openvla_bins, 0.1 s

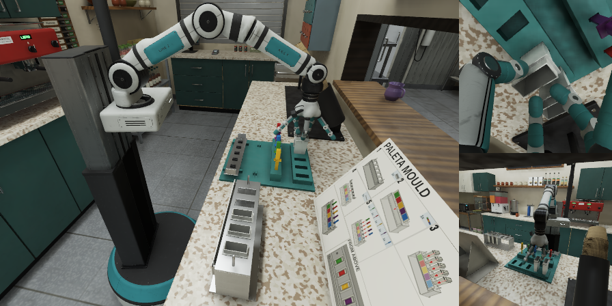R 309 -80 943, 0 84 54, 20 -52 83, 35, tips 0 -26 147, 113 -37 129, 15 21 147, -15 21 146, -112 -37 130. Base. Camera 561, 0 -84 -54

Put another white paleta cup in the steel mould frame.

127 131 129 128 128 128 57 128 128 128 128 128 128 128 128 128 128 128 128 128 128 128 128 128 128
